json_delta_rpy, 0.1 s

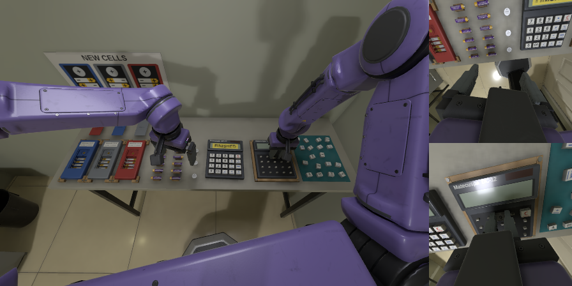R 417 -333 39, 0 0 -100, -22 -98 0, 19. L 408 44 181, 0 0 -100, -50 -87 0, 94. Base. Camera 119 -14 649, 55 -12 -83, -21 -98 0

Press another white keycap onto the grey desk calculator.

{"right": {"grip": 0.36}}
